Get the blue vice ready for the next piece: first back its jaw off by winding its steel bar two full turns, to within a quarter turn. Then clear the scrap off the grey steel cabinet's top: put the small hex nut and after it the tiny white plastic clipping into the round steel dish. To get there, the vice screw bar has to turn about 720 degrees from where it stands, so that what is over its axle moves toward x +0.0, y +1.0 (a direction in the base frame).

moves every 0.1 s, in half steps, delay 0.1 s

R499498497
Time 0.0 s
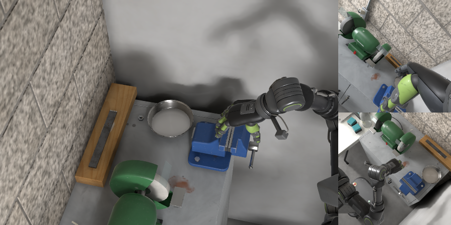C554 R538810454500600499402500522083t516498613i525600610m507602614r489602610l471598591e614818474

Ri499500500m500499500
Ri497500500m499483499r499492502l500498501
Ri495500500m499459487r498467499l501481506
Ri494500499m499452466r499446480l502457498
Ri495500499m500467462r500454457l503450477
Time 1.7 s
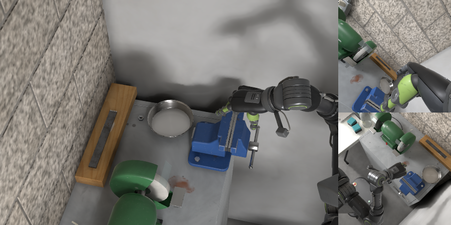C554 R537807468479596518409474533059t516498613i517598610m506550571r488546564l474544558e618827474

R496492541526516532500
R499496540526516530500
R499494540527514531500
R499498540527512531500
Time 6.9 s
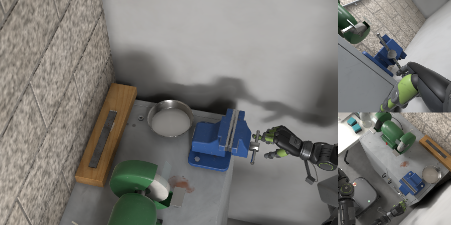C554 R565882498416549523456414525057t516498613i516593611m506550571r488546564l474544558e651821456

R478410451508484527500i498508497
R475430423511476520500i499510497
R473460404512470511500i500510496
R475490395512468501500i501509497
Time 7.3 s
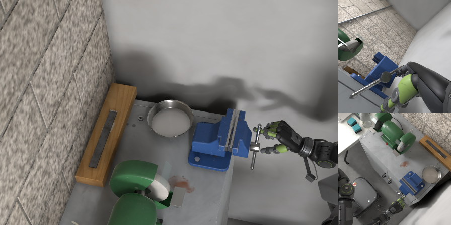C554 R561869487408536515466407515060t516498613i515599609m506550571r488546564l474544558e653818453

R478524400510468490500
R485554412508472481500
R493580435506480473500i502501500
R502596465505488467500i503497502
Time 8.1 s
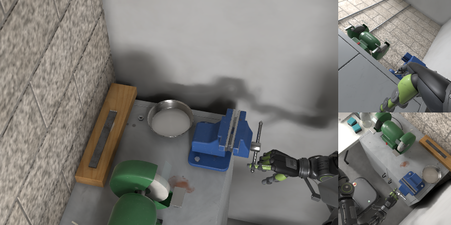C554 R561892473419558502442419506065t516498613i519608606m506550571r488546564l474544558e647820460

R526528590493534488500i499487505e504510498
R524496596494536501500i499489504e515506489
R519462586497532512500i498493502
R510434570499526523500i497497501
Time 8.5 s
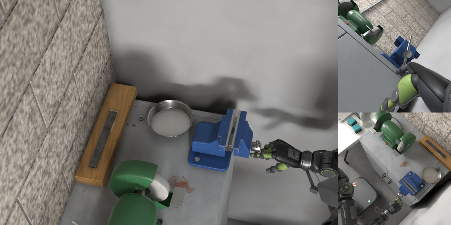C554 R566894491423561518443421522057t516498613i521593612m506550571r488546564l474544558e648822459

R500412543501516530500i496502499
R491402513504506534500i496506498
R485402480507494532500i495509497
R481412450509484526500i497512496
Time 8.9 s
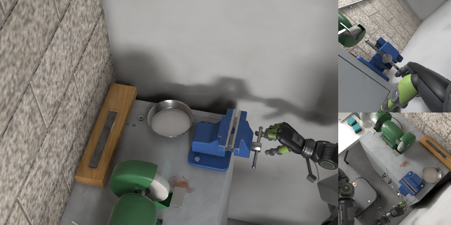C554 R565877497413544523461411524055t516498613i516589612m506550571r488546564l474544558e652820455

R476432425511476520500i498513496
R473458404512470511500i499512496
R475494398512468501500i500511496
R478526400510468490500i501509496
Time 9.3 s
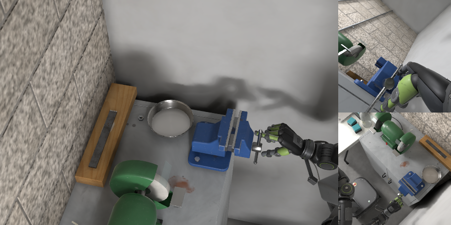C554 R561868482407535511466407512061t516498613i515601608m506550571r488546564l474544558e653817453

R486552418508474481500
R493566439506480477500i502501500
R497556462505488479500i502499501
R502532479501494484500i503498501
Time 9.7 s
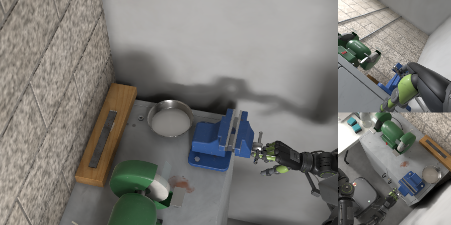C554 R560877471410544501456410504064t516498613i515606606m506550571r488546564l474544558e651817455

R513496487501498488500i503496502
R528458490i502495502e524458458
R540440488i500497502e523442448
R540444488e508440460
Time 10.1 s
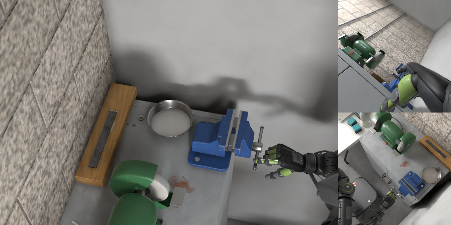C554 R565873468413549500451413503061t516498613i518602608m506550571r488546564l474544558e653810450

R528462490500498500500e495452479
R512480496
hold
hold
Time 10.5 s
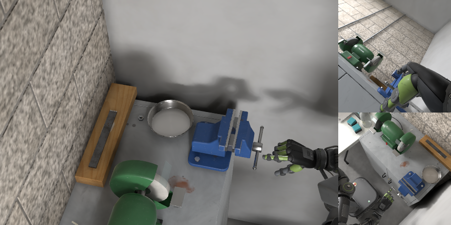C554 R569868467413550499450413503061t516498613i517601609m506550571r488546564l474544558e653803447

hold
hold
hold
hold
R497500498
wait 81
R499484523506500502500e486488510
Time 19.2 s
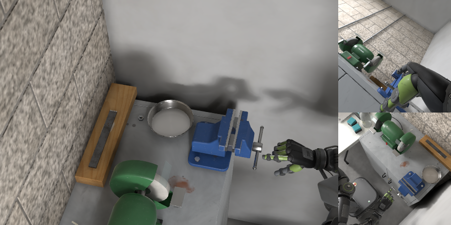C554 R569868467413549499451413503061t516498613i517601609m506550571r488546564l474544558e653803447

R495468550512498503500e482486512
R490448575521498505500e484488509
R485436586527498506500
R480422586536498508500
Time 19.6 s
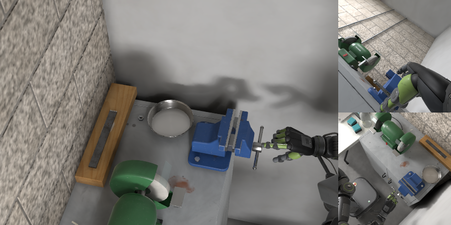C554 R567860480412547503453412492061t516498613i517601609m506550571r488546564l474544558e650801449

R473418576540500508500
R462418563543502508500
R456424550542506507500
R450428541542508502500
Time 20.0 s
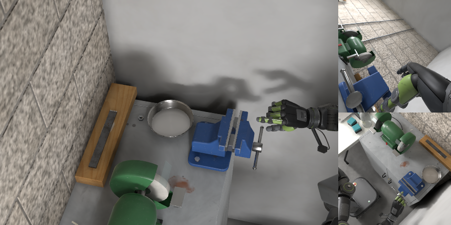C554 R561844493410540515457416468061t516498613i517601609m506550571r488546564l474544558e650801449

R444434532543512500500e504508501
R436440526543516498500e503510502
R432448521539518495500
R425458517537520492500
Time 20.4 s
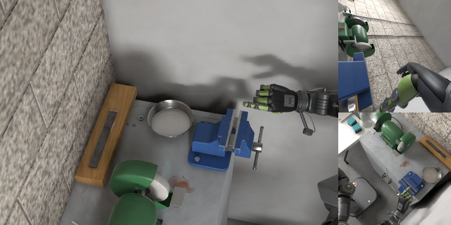C554 R550832500412535533452427451061t516498613i517601609m506550571r488546564l474544558e650802450

R421466514537522489500
R417474511535524485500
R414482512530526481500
R413492511527526478500
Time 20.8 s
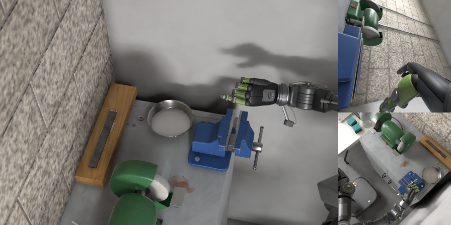C554 R535827504422534553438444444061t516498613i517601609m506550571r488546564l474544558e647803454

R413500511524526475500
R413508511524524473500
R414514512520524470500
R414520512520524467500
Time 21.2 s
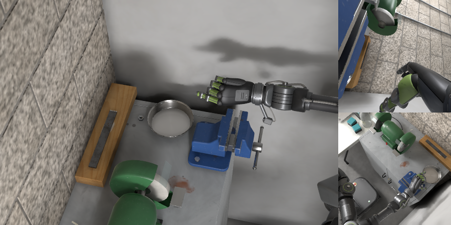C554 R519828507438537569422465449061t516498613i517601609m506550570r488546564l474544558e639810463

R416526513518524466500
R419532512516522465500
R422538515512522465500
R424544516512520462500
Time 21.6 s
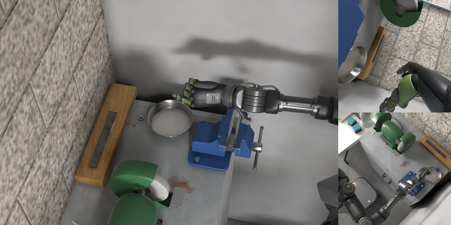C554 R504833511458541581410489459061t516498613i517601609m506550570r488546564l474544558e621822473

R424548516512518462500
R425554514510518461500e377546503
R429560515510516461500e374528489
R432562514511514459500
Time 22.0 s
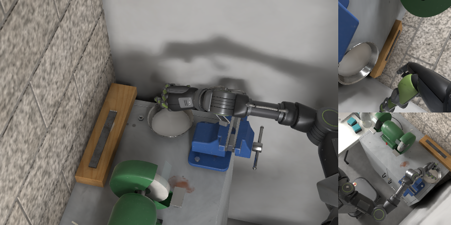C554 R490843515479544587406514470061t516498613i517601609m506550570r488546564l474544558e598832474

R437574515508514457500
R441580515507512458500
R448586516505510460500
R460576512505506467500
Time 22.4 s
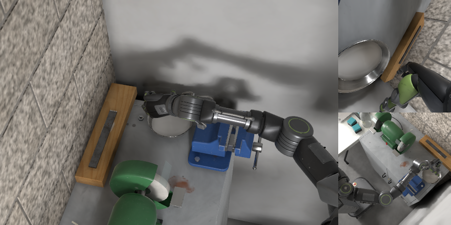C554 R479858519498545590411540478061t516498613i517601609m506550570r488546564l474544558e575834466

R476558507505504475500
R488532504505502486500
R496514499
hold
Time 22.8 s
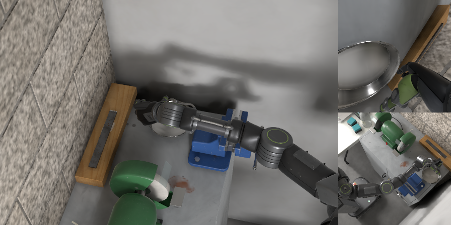C554 R476867521506542590416551481061t516498613i517601609m506550570r488546564l474544558e565834459

hold
R501498498500500500500
hold
hold
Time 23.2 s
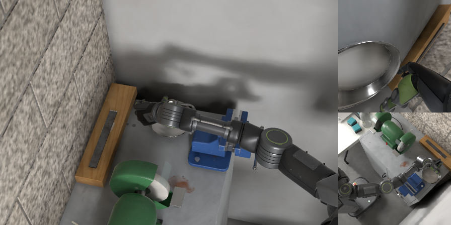C554 R476867521506542590416551481061t516498613i517601609m506550570r488546564l474544558e565834459

R502498497
hold
R502498497
hold
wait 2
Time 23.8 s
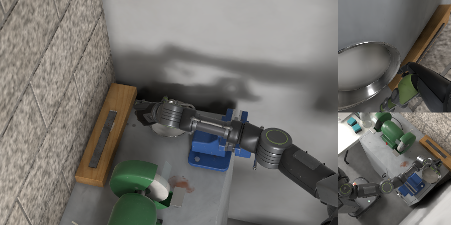C554 R476867521505542590416551481061t516498613i517601609m506550570r488546564l474544558e565834459

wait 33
R502510504
R502524508
R500532510
R499528504
hold
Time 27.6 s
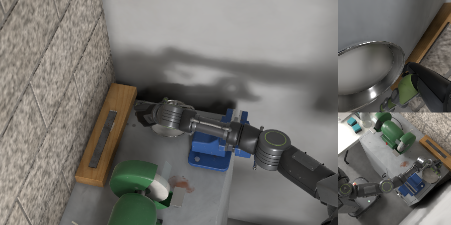C554 R476871522505542590416551481060t516498613i516600609m506550570r488546564l474544558e564835458

hold
R503508499
Ri503502500
hold
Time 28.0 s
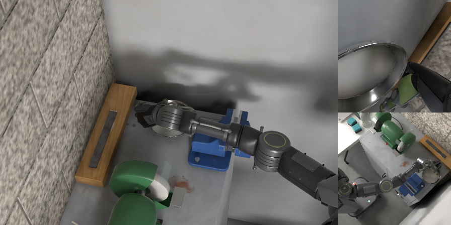C554 R475872522505542590415549481060t516498613i515598609m506550570r488546564l474544558e564835458

Ri504503499
hold
Ri505504499
Ri505505499
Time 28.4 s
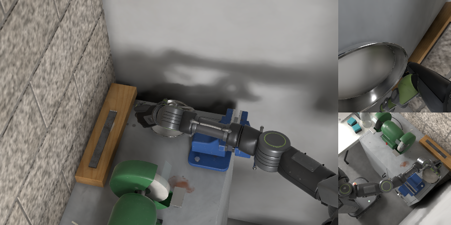C554 R475872522505542590415549481059t516498613i515597610m506550570r488546564l474544558e564835458

Ri505506498
Ri506507498
Ri506507498
R501506496
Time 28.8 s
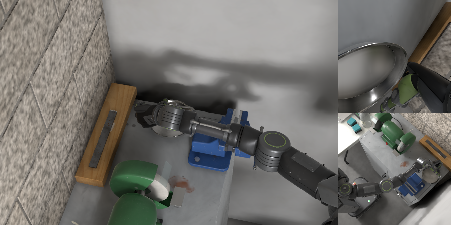C554 R476872522505542590415549481059t516498613i516597610m506550570r488546564l474544558e564835458

R498504489i507508498
R495504482501498496500
R494502477i507509497
R495504472501496496500
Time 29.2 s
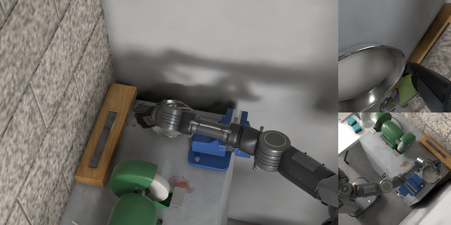C554 R475871520504542591415550481061t516498613i518600609m506550570r488546564l474544558e564836458

R494502469499494497500
R494504462499490497500
R495504458499488497500i503507498
R498504450499486497500
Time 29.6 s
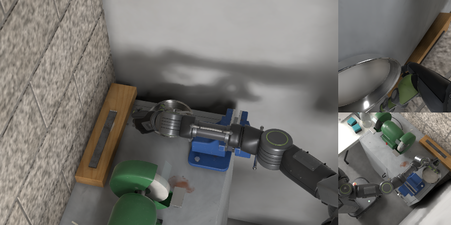C554 R473871514500542591416550477061t516498613i519600609m506550570r488546564l474544558e567836460

R500504447499484497500
R504504447499482497500i502505498
R507504447499482497500
R511504449499482497500i501503499e526510518
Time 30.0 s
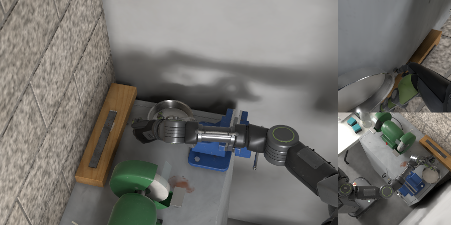C554 R473871505490542590420550467062t516498613i519603608m506550570r488546564l474544558e573837464

R513504453499482497500
R513504456499482497500i501501500
R515502460499482497500
R513494467499486497500i502500500
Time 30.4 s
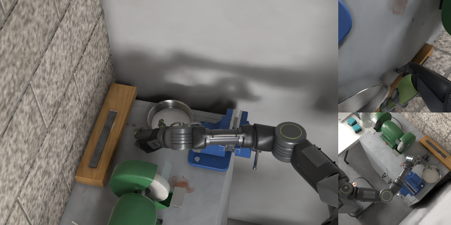C554 R475871496479542588424550458062t516498613i517603608m506550570r488546564l474544558e578838467

R510482475501490498500i502500500
R505468486501494498500
R503458492i499499500
R502468497i498498501
